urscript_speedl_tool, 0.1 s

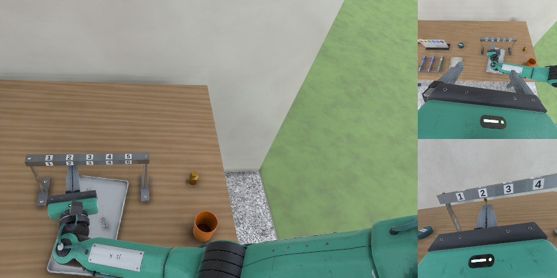R -234 783 488, -25 -10 96, 97 0 25, 1. L -218 444 102, -12 63 77, 99 14 4, 110. Camera 902, 13 77 63, 99 -16 0

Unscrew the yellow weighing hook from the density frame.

speedl(in_tool([0.001, -0.003, -0.007, -0.07, 0.02, 0.00]), a=5) # right
rq_move(255) # right
speedl(in_tool([-0.004, 0.000, -0.007, 0.00, 0.00, 0.00]), a=5) # left
rq_move(0) # left
